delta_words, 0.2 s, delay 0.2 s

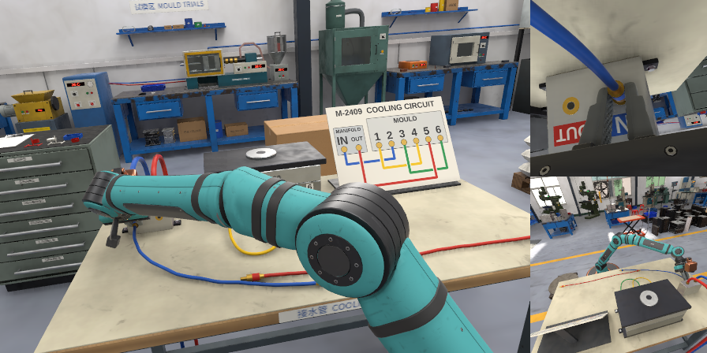R -387 439 865, -13 68 72, -98 0 -17, 14. Camera 1344, -2 36 93, 100 7 0

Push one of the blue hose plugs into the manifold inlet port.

R away 5 tipaway 1 close 14
